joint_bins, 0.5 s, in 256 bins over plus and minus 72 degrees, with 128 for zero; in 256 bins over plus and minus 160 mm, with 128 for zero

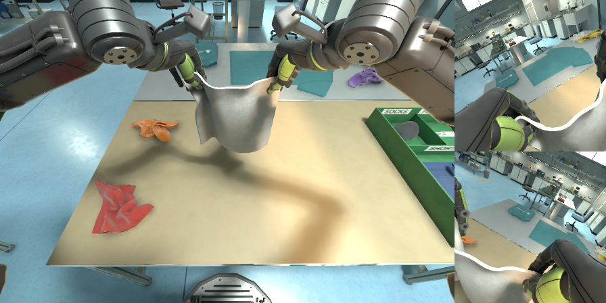R joints 87 44 -60 119 62 -84 69, 493 -98 1200, 16 28 -95, 98 9 19, 0, tips 15 43 122, 16 59 125, 4 57 124, -12 53 121, -28 55 109. L joints 96 41 -71 118 62 -80 76, 496 65 1200, 18 -27 -95, -97 9 -21, 0, tips 17 -49 121, 23 -59 127, 3 -53 124, -13 -50 122, -27 -52 109. Torso joints 477. Base. Head 0 50. Camera 101 0 1441, 64 0 -77, 0 -100 0

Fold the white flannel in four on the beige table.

123 130 126 133 125 127 131 0 128 128 128 128 128 128 128 128 128 128 128 128 128 128 128 124 128 125 133 126 125 132 2 128 128 128 128 128 128 128 128 128 128 128 128 128 128 128 128 128 128 128 128 128
